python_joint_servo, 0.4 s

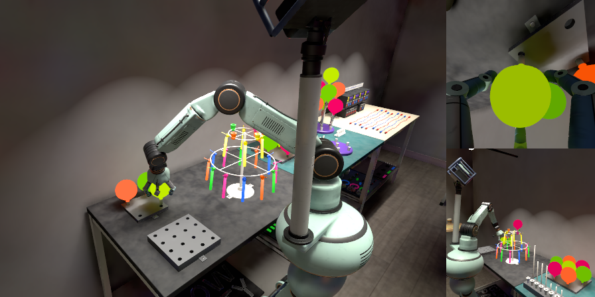R joints -39 50 83 -45 45 49, 538 297 894, 37 -28 -89, 88 41 23, 84, tips 0 -50 147, 44 24 146, -44 25 147. Torso joints 305. Base. Camera -385 866 1579, 63 -65 -42, -70 -71 4
arm.servo_j([-0.673, 0.867, 1.446, -0.786, 0.792, 0.858])
arm.gripper.move(0.084)
arm.move_thumb(0.000, -0.050, 0.147)
arm.move_index(0.044, 0.024, 0.146)
arm.move_middle(-0.044, 0.025, 0.147)
torso.move(0.305)
base.move(0.000, 0.000, 0.000)

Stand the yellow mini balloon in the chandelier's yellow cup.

arm.servo_j([-0.649, 0.653, 1.691, -0.824, 0.739, 0.849])
arm.gripper.move(0.070)
arm.move_thumb(0.000, -0.042, 0.146)
arm.move_index(0.036, 0.019, 0.145)
arm.move_middle(-0.037, 0.019, 0.146)
